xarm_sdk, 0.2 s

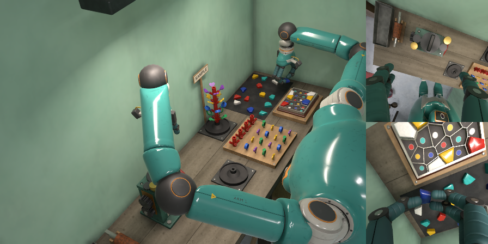R 278 -654 70, 1 -1 -100, 58 82 0, 14, tips 0 -18 130, 12 15 130, -12 11 131. L 501 79 308, 0 0 -100, 0 -100 0, 126, tips 0 75 145, 12 -74 147, -12 -74 147. Base. Camera 78 821 1080, 34 -70 -63, -93 -34 -13
right.set_servo_cartesian([278.3, -654.2, 69.6, -179.9, 0.4, 144.7])
right.set_gripper_position(94)
right.move_thumb(0.0, -18.0, 129.7)
right.move_index(11.5, 15.0, 130.3)
right.move_middle(-11.5, 11.2, 131.2)
left.set_servo_cartesian([500.8, 78.7, 307.7, 179.9, 0.1, 0.2])
left.set_gripper_position(850)
left.move_thumb(0.0, 75.1, 145.4)
left.move_index(11.5, -74.0, 146.6)
left.move_middle(-11.5, -74.0, 146.5)
base.move(0.0, 0.0, 0.0)

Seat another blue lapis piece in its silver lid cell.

right.set_servo_cartesian([271.5, -629.8, 69.4, -180.2, 0.1, 170.2])
right.set_gripper_position(0)
right.move_thumb(0.0, -12.8, 127.2)
right.move_index(11.5, 11.0, 128.4)
right.move_middle(-11.5, 6.5, 128.4)
left.set_servo_cartesian([500.9, 78.6, 307.6, 179.9, 0.1, 0.2])
base.move(-0.1, 0.1, 0.0)
